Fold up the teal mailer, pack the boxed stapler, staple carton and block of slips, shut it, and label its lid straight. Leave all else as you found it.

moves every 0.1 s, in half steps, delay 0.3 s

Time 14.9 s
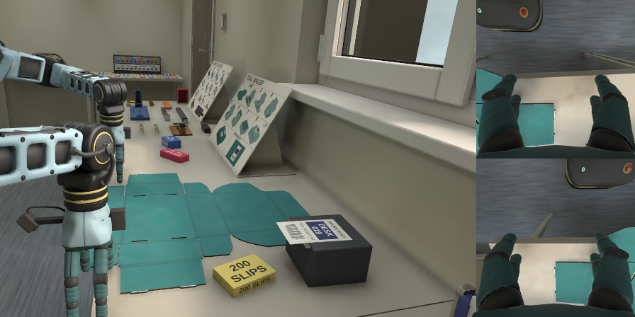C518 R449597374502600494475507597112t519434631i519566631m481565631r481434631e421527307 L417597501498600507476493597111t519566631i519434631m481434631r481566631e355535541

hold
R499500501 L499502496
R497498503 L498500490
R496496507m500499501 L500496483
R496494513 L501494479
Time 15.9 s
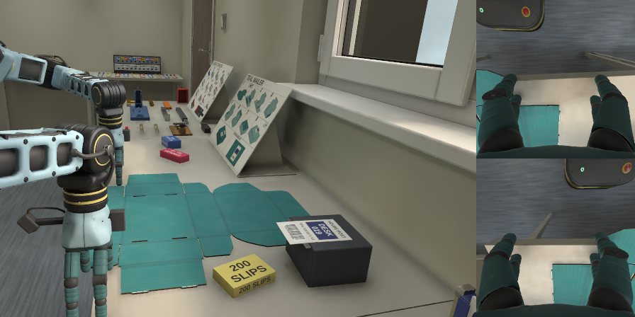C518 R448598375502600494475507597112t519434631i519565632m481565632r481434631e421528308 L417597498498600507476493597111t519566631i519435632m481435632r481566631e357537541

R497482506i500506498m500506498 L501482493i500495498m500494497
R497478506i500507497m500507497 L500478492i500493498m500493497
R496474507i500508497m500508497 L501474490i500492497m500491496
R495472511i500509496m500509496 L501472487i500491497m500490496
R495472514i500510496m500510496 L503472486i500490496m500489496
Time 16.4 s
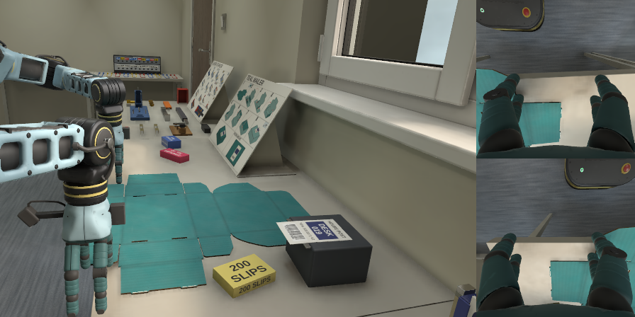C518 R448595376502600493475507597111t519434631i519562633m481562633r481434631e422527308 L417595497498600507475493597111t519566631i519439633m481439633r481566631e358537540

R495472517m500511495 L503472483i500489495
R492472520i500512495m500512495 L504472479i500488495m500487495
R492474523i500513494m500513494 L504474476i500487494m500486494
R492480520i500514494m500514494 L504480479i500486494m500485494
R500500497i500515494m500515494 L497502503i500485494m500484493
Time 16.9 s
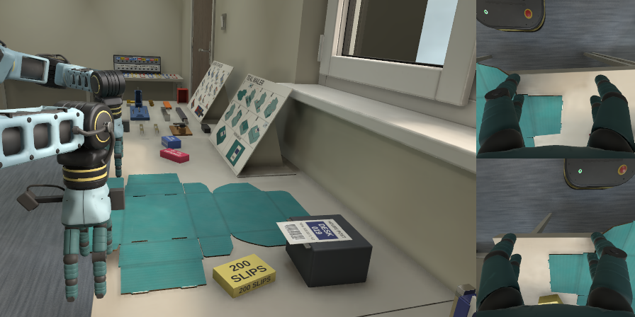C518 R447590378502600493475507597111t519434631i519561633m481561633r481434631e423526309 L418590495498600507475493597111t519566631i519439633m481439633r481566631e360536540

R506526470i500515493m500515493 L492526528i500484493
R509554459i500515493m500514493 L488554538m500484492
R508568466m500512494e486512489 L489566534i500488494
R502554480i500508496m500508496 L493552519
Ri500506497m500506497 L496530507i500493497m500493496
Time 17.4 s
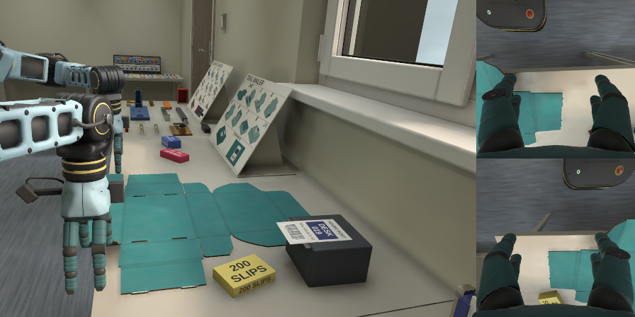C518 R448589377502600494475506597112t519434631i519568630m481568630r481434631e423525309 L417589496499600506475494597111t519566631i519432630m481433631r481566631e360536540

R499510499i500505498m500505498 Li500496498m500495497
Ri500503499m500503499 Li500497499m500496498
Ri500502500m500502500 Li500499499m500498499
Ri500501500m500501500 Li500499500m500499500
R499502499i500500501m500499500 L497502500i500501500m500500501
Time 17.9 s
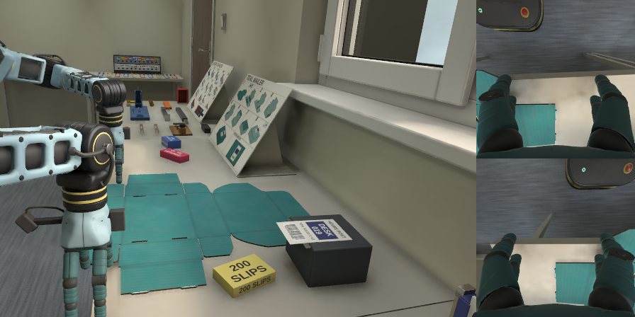C518 R449597373502600493475507597112t519434631i519572628m481572628r481434631e420527307 L417597500498600507475493597111t519566631i519428629m481428628r481566631e356536541

R500506494i500499500m500499500 L497508503i500502501m500501501
R500510494i500499501m500498501 L497510503i500503501m500502501
R497508503i500496501m500496501 L501508496i500504502m500504502
R496502507i500496501m500496501 L501500490i500504502m500505502
R496492510m500497501 L501492490i500503501
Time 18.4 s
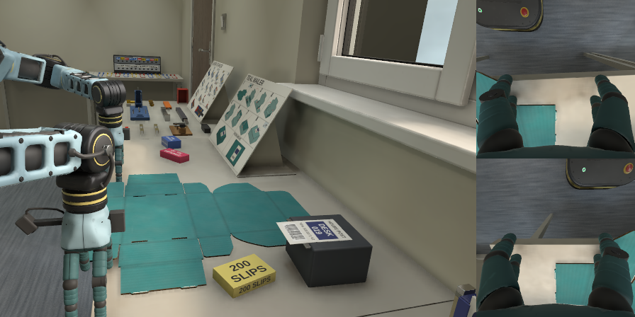C518 R449597373502600494475507597112t519434631i519571630m481570629r481434631e420527307 L416597500498600507476493597111t519566631i519429629m481429629r481566631e356536541

R496482507m500498501 L500482492m500503501
R496474507 L500472492e511488500
R496468510 L501466487e514488500
R495466514 L503466486e516492498
R495466520 L504468479
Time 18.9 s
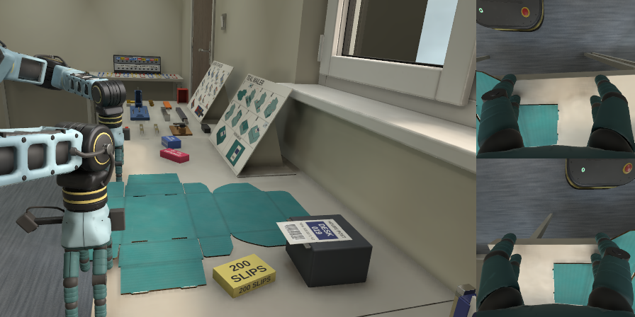C518 R448597374502600493475507597112t519434631i519566631m481566631r481434631e421527307 L417596498498600507476493597111t519566631i519434631m481434631r481566631e357537541

R492468526m500501500 L505468474m500499499
R491470530 L508472469
R489474537m500505498 L508476463i500495498m500495498
R488480544i500507498m500507497 L509480456i500492497m500492497
R485486550i500511497m500511496 L512486450i500488496m500488496
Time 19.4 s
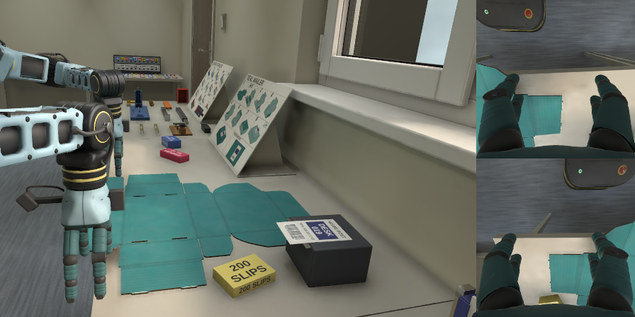C518 R447590377502600493475507597111t519434631i519561633m481561633r481434631e423525309 L418589495498600507476493597111t519566631i519439633m481439633r481566631e360535540

R486492555i500516495m500516495 L513492443i500484495m500484495
R487494554i500507497m500512495 L514494445i500488496m500487495
R484496554i500500499 L513498446i500499499m500498499
R481506554i500497501m500499500 L512506445i500503501m500503501
R483518553m500496502 L512518447i500504502
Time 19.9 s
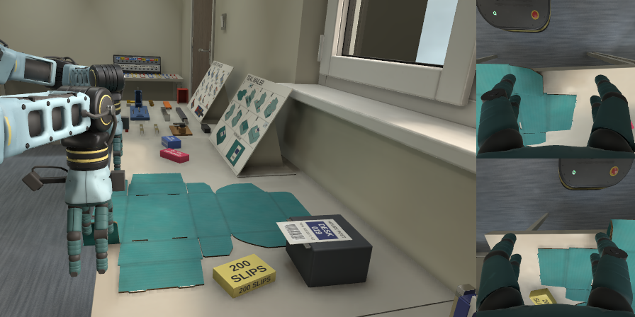C518 R445586387502600493475507597112t519434631i519568631m481568631r481434631e428524315 L420586486498600507476493597111t519566631i519432630m481432630r481566631e368538538

R485530550m500495502 L510528449
R488536541e523510542 L509536456m500502501
R491540533 L506540465i500501500
R492538523 L504540476
R495534514 L501534484
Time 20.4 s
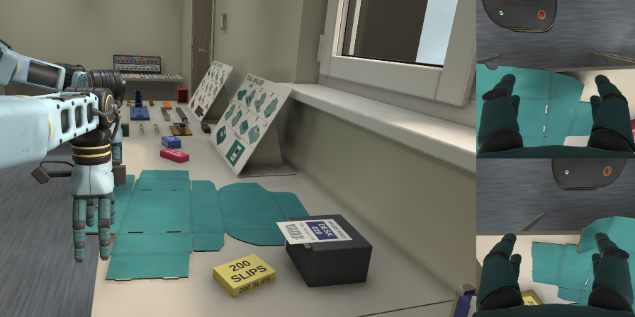C518 R442589398502600493475507597112t519434631i519566631m481567630r481434631e436526325 L423589475498600507476493597111t519566631i519433631m481433630r481566631e378542533

R496524507 L500524492
R497514503 L499514496
L499506499
hold
R499494499 L499494501
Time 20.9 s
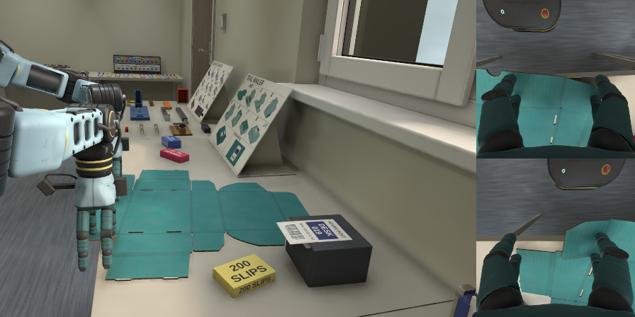C518 R441596402502600493475507597112t519434631i519566631m481566631r481434631e438528330 L424596471498600507476493597111t519566631i519434631m481434631r481566631e381547529

R500482494 L499482504
R503468489 L495468511
R504456479 L493456521
R506452467 L489452531
R509456456 L487454543
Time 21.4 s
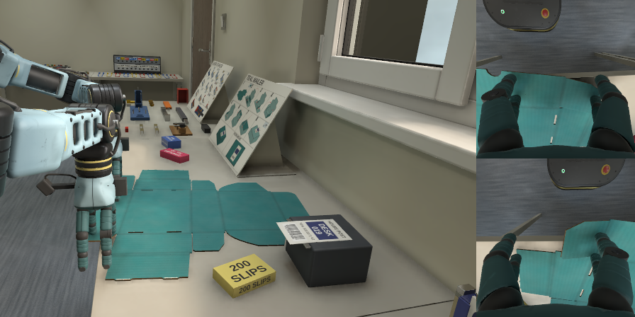C518 R441595401502600494475507597112t519434631i519566631m481566631r481434631e438528330 L424595471498600507476493597111t519566631i519434631m481434631r481566631e381547529

R512466447 L484464551
R513476443 L484476557
R510486452 L487486548
R506494467 L491494530
hold
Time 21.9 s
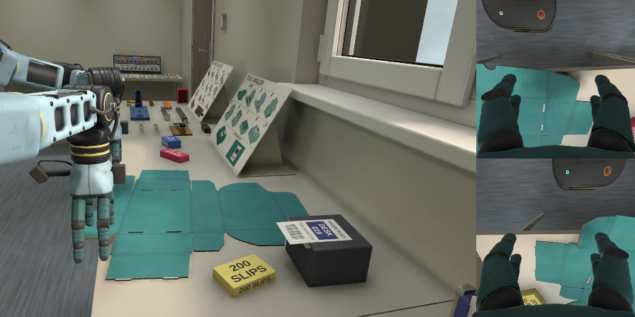C518 R443586394502600494475506597112t519434631i519566631m481566631r481434631e434525322 L422586479499600507476493597111t519566631i519434631m481434631r481566631e376542534

hold
hold
hold
hold
hold
L499500501
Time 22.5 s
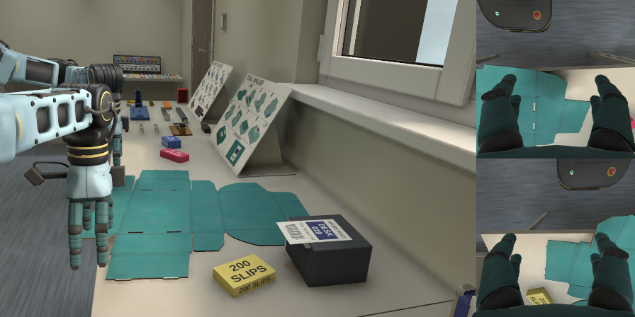C518 R445585388502600494475507597112t519434631i519566631m481566631r481434631e430524317 L420585484498600507476493597111t519566631i519434631m481434631r481566631e371539537

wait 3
R497498497500502500500 L499498513
R494498494500504500500 L502498530500504500500
R488496489500506500500 L504496557500506500500
R486496483500510500500 L504496576500510500500
R483496481500512500500 L506494592500510500500
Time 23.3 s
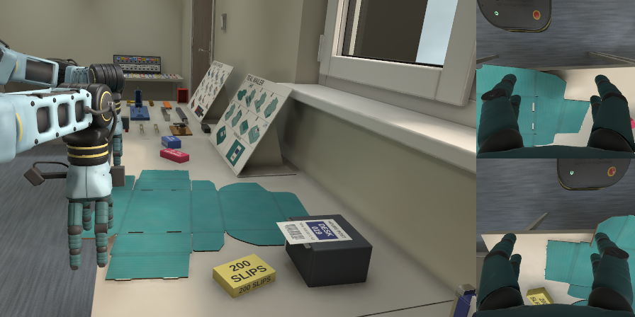C518 R445585388502600493476507597112t519434631i519566631m481566631r481434631e430524317 L421585485498600507476493597111t519566631i519434631m481434631r481566631e370539537

R481496479500512500500 L506496597501512499500
R483500478500512500500 L506498597501512499500
R484506479500510500500 L506504589501510499500
R488520480500508500500 L503520569501508499500
R493536485 L501536545
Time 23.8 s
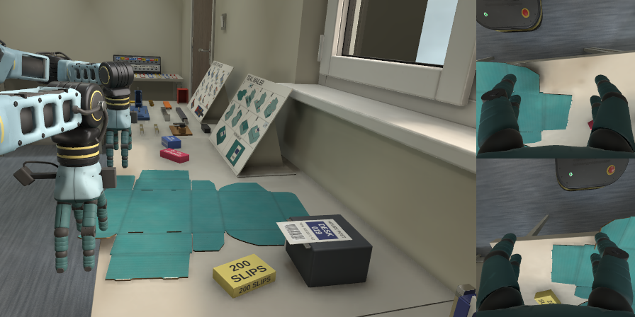C518 R442585385502600494483507598112t519434631i519566631m481566631r481434631e428524314 L422585502499600506483493598111t519566631i519434631m481434631r481566631e360535540

R497550492 L499550521
R497554500 L499552507
R497548503 L499546499
R497534503e507506510 L499534496
R499520501 L499520496500500500500
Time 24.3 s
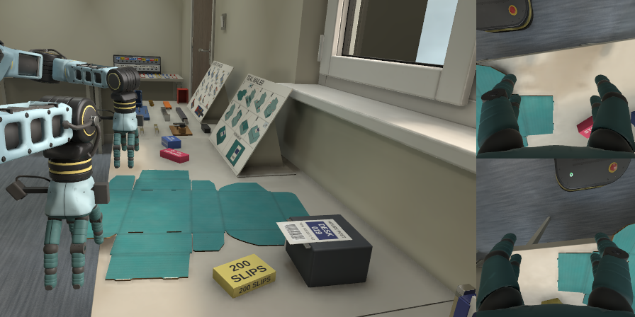C518 R440591382501600493487507599112t519434631i519566631m481566631r481434631e425526311 L423591513499600507487493599111t519566631i519434631m481434631r481566631e354533542

R499508501500500500500
hold
hold
hold
R497502511 L500502486
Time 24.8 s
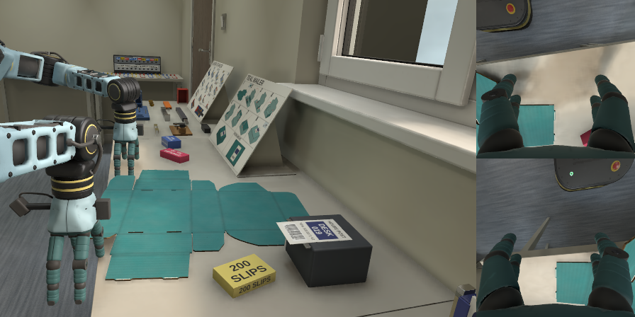C518 R440597383501600493487507599112t519434631i519566631m481566631r481434631e426528312 L423597513499600507487493599111t519566631i519434631m481434631r481566631e354535541

R496502524 L502502474
R496494527 L502494472
R496482521 L502482477
R496470516 L501470482e514492500
R495466517 L501464479
R495464523 L501464473m500498499
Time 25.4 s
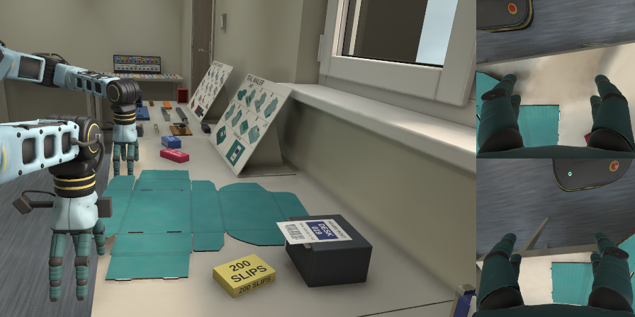C518 R440597386501600493487507599112t519434631i519566631m481566631r481434631e428528315 L423597510499600507487493599111t519566631i519434631m481434631r481566631e356536541

R495464528m500502500 L502464472i500498499m500497499
R494466533 L504466465i500498499
R494468538 L504468462i500497499
R492474543 L505472455i500499500
R494480547e529488548 L505478452m500498499
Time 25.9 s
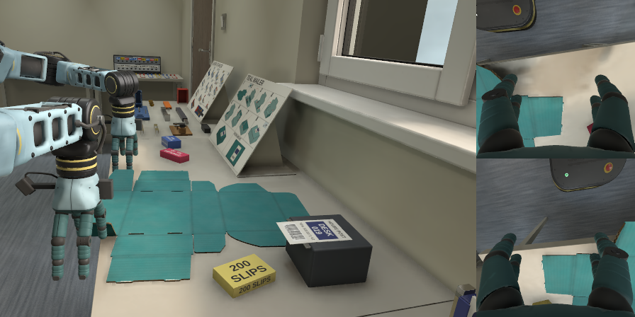C518 R439590390501600493487507599112t519434631i519565632m481565631r481434631e431527318 L424591506499600507487493599111t519566631i519435631m481435631r481566631e358534541

R492486551m500501499 L505484446
R491492553 L506492445
R490502554i500501499m500502499 L505502443
R491512555 L506512442
R491524553m500502499 L506524445
